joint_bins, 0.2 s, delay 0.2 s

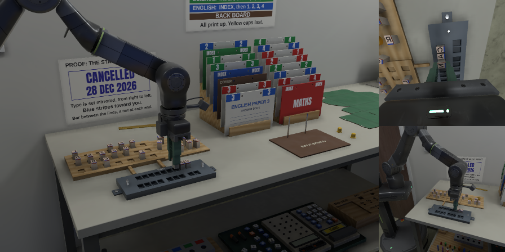R joints 33 56 62 0 61 -9, 551 -393 901, 0 0 -100, -40 -92 0, 19. Torso joints 481. Base. Camera -112 -1001 1343, 72 60 -36, 64 -77 0

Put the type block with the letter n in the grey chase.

128 129 129 128 126 128 0 128 128 128 128
